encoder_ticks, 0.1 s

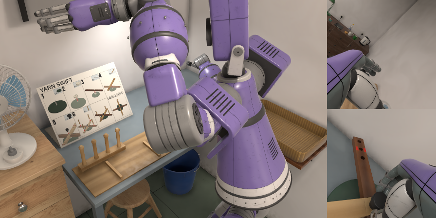R joints 35 22 29 81 -24 -90 57, 396 -576 99, 0 0 -100, -8 -100 0, 34, tips 16 22 124, 24 71 126, 7 71 125, -10 42 57. L joints 42 124 32 119 80 -88 148, 333 359 785, 98 -7 -20, -6 -100 6, 96, tips 15 12 123, 21 -106 124, 4 -106 125, -13 -107 122. Torso joints 512. Base. Camera -284 824 1014, 47 -67 -57, -82 -58 0
2442,2293,2373,2966,1772,1021,2696,34,16,22,124,24,71,126,7,71,125,-10,42,57,2524,3462,2417,3400,2957,1047,3733,96,15,12,123,21,-106,124,4,-106,125,-13,-107,122,512,0,0,2048

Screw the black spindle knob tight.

2320,2342,2400,3063,2017,1137,2423,42,16,18,124,24,76,126,7,74,125,-10,41,61,2525,3462,2418,3399,2957,1047,3732,96,15,12,123,21,-106,124,4,-106,125,-13,-107,122,511,0,0,2048
